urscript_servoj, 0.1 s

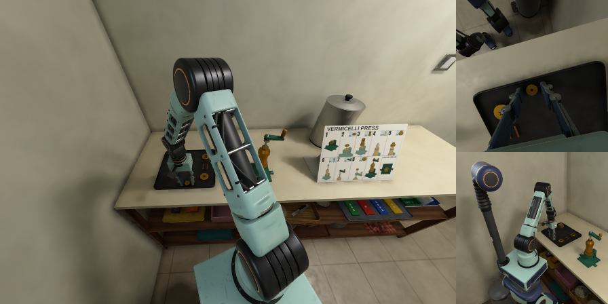R joints -7 41 12 106 -14 33 47, 495 134 830, 1 1 -100, 33 94 1, 44. Torso joints 359. Base. Head -22 45. Camera -4 104 1498, 66 -27 -71, -38 -93 0
servoj([-0.1144, 0.7212, 0.2086, 1.8530, -0.2468, 0.5817, 0.8172])
rq_move(174)
set_torso([0.359])
set_base([0.000, 0.000, 0.0000])
set_head([-0.3846, 0.7838])

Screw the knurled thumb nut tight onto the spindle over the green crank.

rq_move(230)
